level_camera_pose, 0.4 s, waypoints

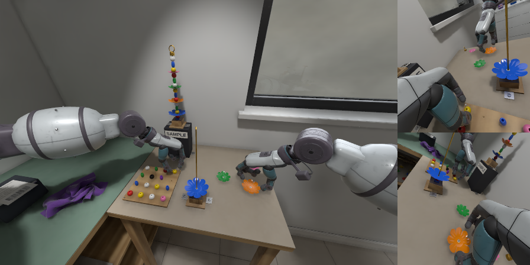R 215 437 362, 0 100 1, -78 -1 63, 40, tips 22 17 145, 22 100 147, 9 54 93. L -107 419 431, 7 99 -12, -86 0 -50, 13, tips 21 -34 153, 23 -82 155, 9 -54 93. Base. Head 10 30. Camera 1266, 0 50 87, 100 0 0
R554609340500600501422499563040t500500500i500500500m500500500 L473605358507599488414500450013t500500500i500500500m500500500 B500500500 E500500

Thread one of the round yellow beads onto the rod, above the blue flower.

R554609340500600501422500563041t499500500m500500501 L473610358507599488414500450013
